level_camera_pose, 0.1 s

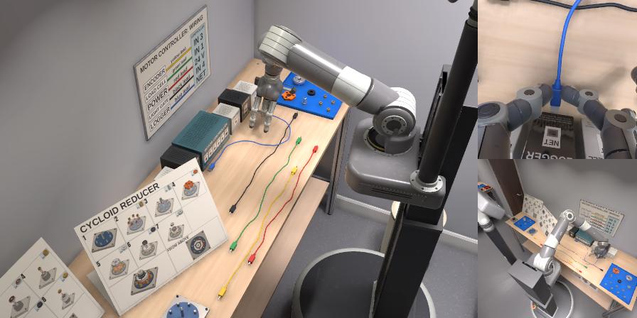R 99 1281 1687, -8 99 10, -35 7 -93, 8, tips 0 -17 175, 30 94 176, 0 13 177, -30 95 176. Camera 1346, -1 68 74, 100 1 0
R525820672492599510465507407008t500500500i500500500m500500500r500500500

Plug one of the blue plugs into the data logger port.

R523821672491599510465506407000t500509497i500499500m500487495r500499500
